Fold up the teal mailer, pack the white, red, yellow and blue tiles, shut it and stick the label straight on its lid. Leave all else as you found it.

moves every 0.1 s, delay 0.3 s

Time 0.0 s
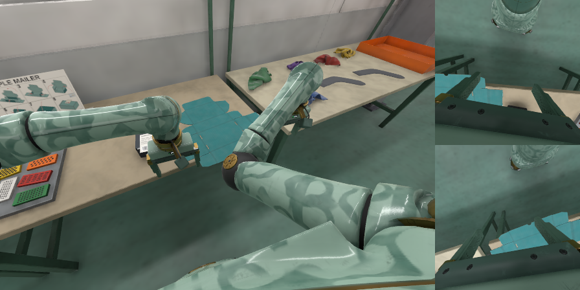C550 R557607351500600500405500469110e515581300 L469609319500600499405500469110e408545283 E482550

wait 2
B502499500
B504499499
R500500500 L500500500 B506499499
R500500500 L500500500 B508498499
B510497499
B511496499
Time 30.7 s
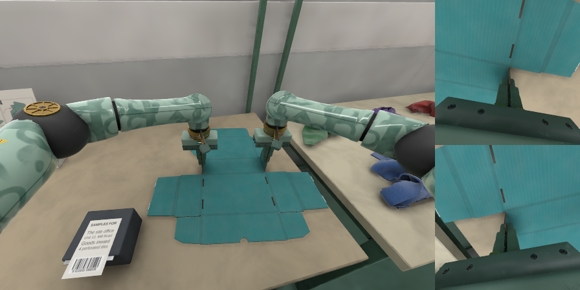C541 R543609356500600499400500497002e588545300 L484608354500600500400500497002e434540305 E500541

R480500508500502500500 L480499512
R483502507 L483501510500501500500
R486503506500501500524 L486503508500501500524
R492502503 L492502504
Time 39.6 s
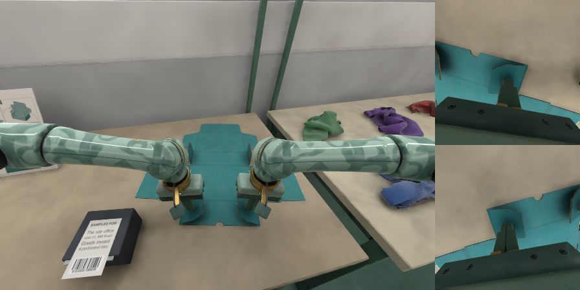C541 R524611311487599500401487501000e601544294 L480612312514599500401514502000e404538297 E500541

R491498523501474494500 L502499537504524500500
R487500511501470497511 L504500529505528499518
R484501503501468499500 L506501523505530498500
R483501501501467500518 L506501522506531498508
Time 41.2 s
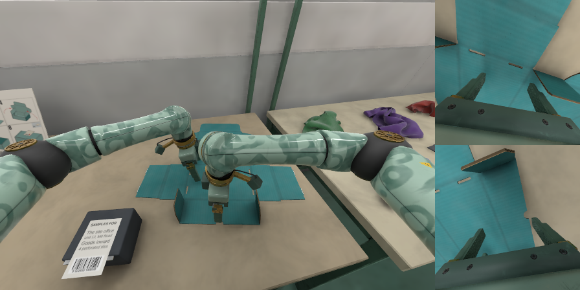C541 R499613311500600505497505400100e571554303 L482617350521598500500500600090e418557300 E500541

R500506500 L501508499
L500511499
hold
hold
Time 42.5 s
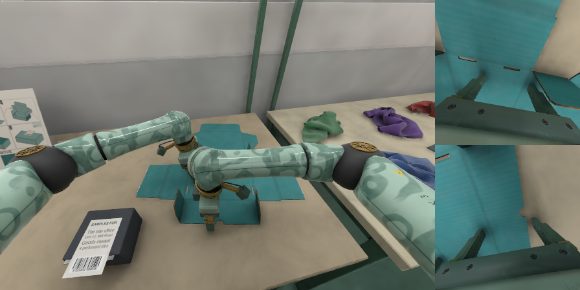C541 R496620312501600505498505400100e568558303 L482619350521598499502500600089e419558301 E500541

R500500511
L501511499
R500498508
R500495507
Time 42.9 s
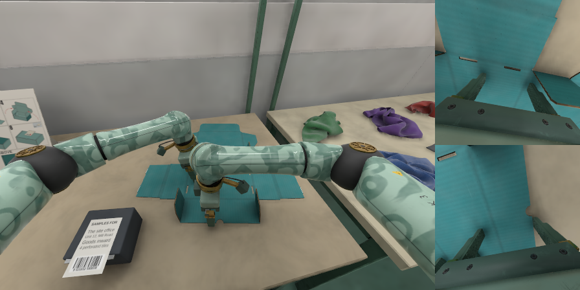C541 R496620315501600503499503400104e567559303 L481619351521598500502499600089e419559301 E500541

R499491507
R499489508
R499487509
R499484510
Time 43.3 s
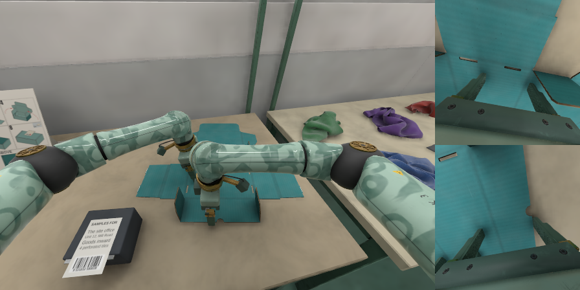C541 R496619315501600503499503400103e567558303 L482619351521598500502500600089e419559301 E500541

R499479512502502501500
R499476515
R500476520
R500478520
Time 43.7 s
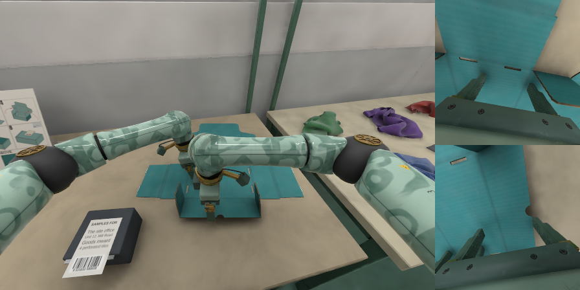C541 R496612316501600503500503400103e567553304 L482619351521598500502500600089e419558301 E500541

R503484507
R507491488
R517508475e521507497
R525525472
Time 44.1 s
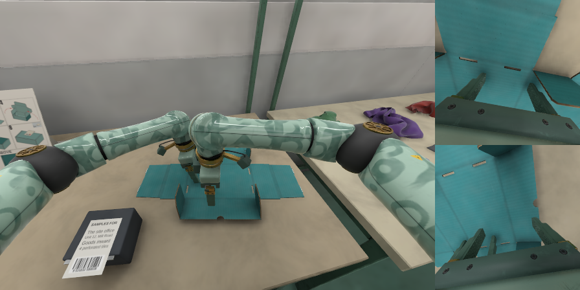C541 R497604322501600504498504400100e568547304 L482619350521598499502500600089e419558301 E500541

R528536481
R526536493
R517524503
R506508509
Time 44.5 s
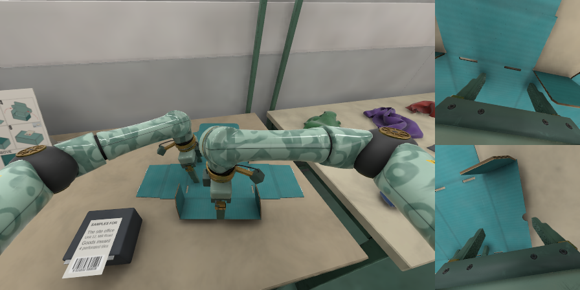C541 R506612312500600505498505400100e578553302 L482619351521598500502500600089e419558301 E500541

R499491511500497500500
R497479511500493500500
R496476511500490500500
R495479514500487500500
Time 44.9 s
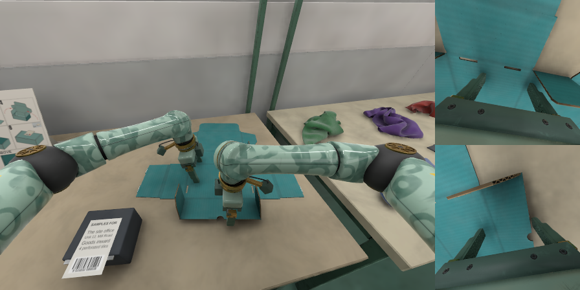C541 R510616315500600505499505400101e581556301 L482619351521598500502500600089e419558301 E500541

R493483517500484500500
R492486520501482500500
R492492522502481500500
R492499521501481500500
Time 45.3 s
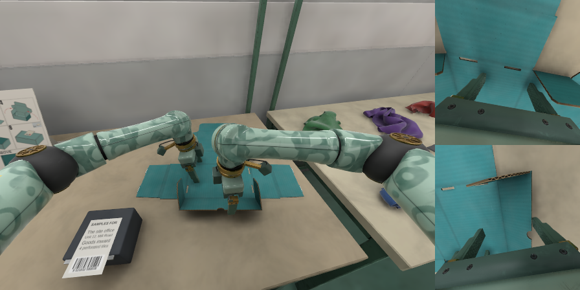C541 R508608319500600504518504402102e579552302 L482619351521598500502500600089e419558301 E500541

R493512518498482499500
R493523513496483498500
R495530509496487497500
R497529505496491497500
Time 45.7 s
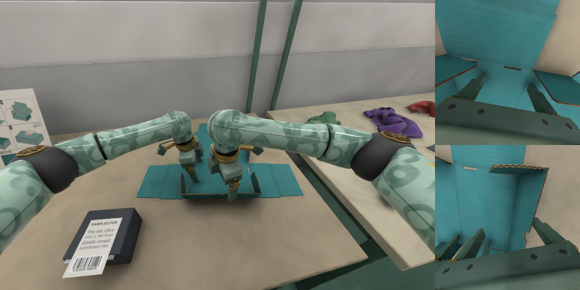C541 R504607327499600502543502410101e574554303 L482619351521598500502500600089e419558301 E500541

R499521502
R499513501500498500500
R501509501
R502509500e502510497
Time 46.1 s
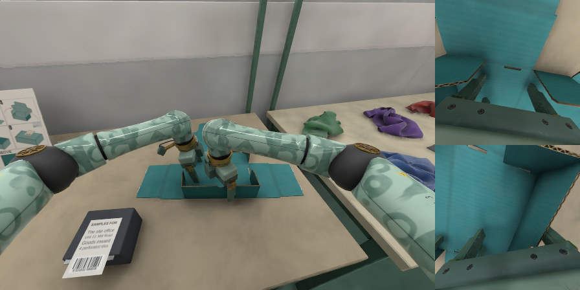C541 R503618329504600495555494417101e568560302 L482619351521598500502500600089e419558301 E500541

R503510499
R503512499
R503512499
hold
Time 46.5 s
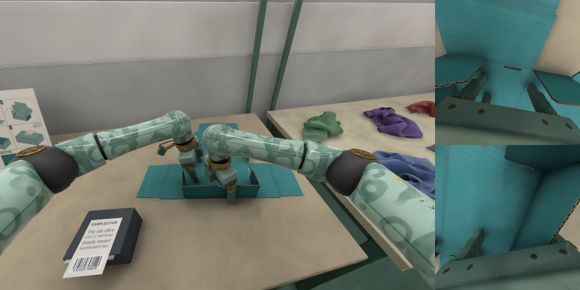C541 R503620329502600498556497417101e569563302 L482619351521598500502500600089e419559301 E500541

hold
R502511500496500498490 L500511500
R501511502 L500509501
L500502501
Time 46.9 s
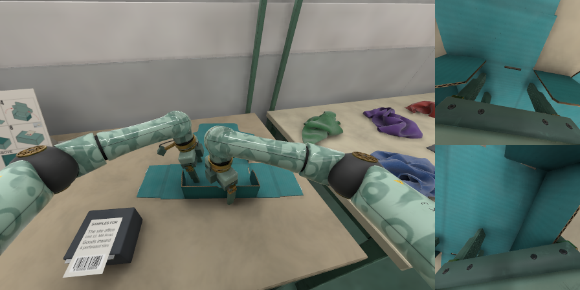C541 R503620329501600500556499417101e570564302 L482619351521598500502499600088e419559301 E500541

R502511499 L499493503502499501503
L500484517503498506503
L499479532503496511504
L496482542507497514500
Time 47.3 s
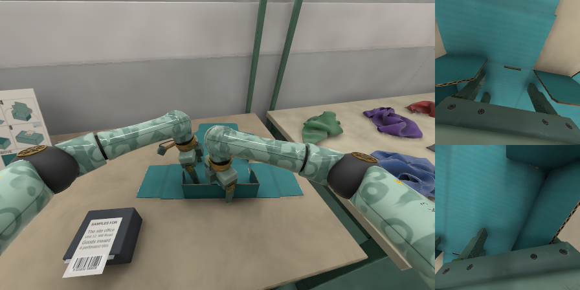C541 R502620329500600500556500417091e569564301 L482618351521598500502499600092e419558301 E500541

L490487544510498514500
L480493532508499509500
L474499516503499504494
L479502501
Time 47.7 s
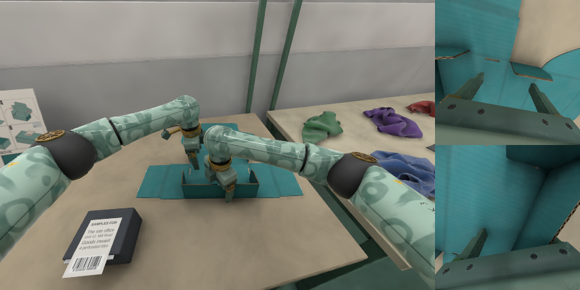C541 R502620330500600500556500417091e569564302 L480611366503600509499491600096e433551305 E500541

L490502491499500500500
L497497488498500500500e487494499
L499492489496500500500
L501489486494500500500
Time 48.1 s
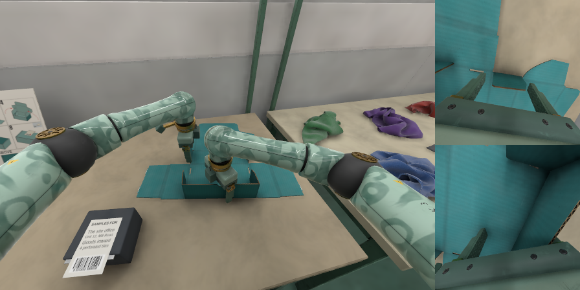C541 R502620330500600500556500417091e569564302 L472611368500599511499489599090e429551305 E500541

L501487483492500500500
L501486480492500500500
L502489476492500500508
L502492473
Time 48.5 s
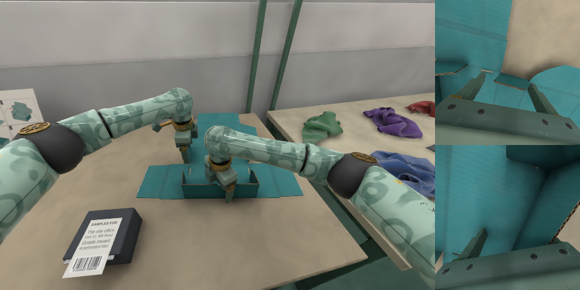C541 R502620329500600500556500417091e569564301 L472605363500600506499494600092e426547304 E500541

L501495472496500500500
L501499472
L501503475
L501506478496500500500
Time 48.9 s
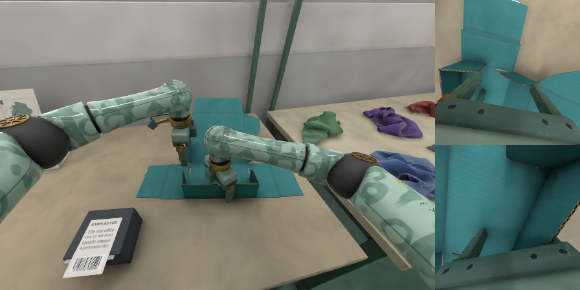C541 R502620330500600500556500417091e569564302 L472600353500600502499498600101e420543303 E500541

L501507481
L501508484
L501509488
L501512491
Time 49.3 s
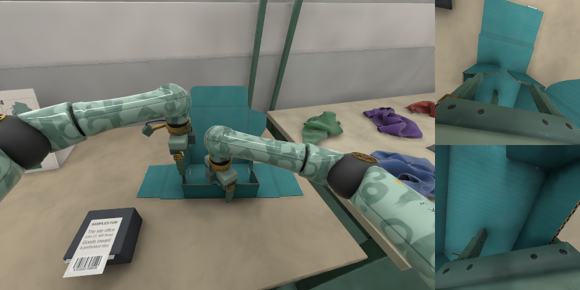C541 R502620330500600500556500417091e569564302 L473600344500600501499499600100e415542302 E500541

R502509499 L501515494
R502501499 L500515497
R503490499496502497500
R509473500499512499500
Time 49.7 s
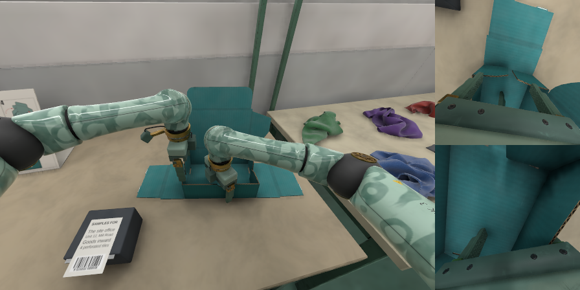C541 R502620330501600500556500417091e569564302 L473601340500600501498499600099e413543302 E500541

R515458501502524502500
R519452501502530502500
R520452502500530500500 L499513501496501500485
R526460505499530500500
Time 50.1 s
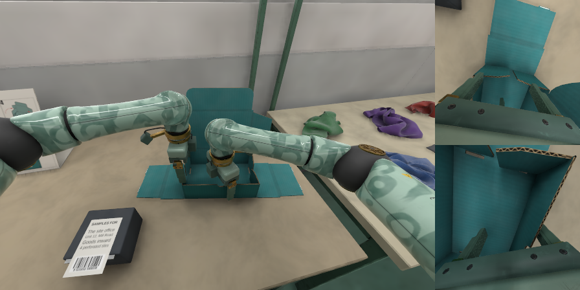C541 R506610329500600500541500409091e574556303 L473601339500600501498499600099e413543301 E500541

R534472508498531500500
R490512498500490500500 L501500500501500500500
hold
hold
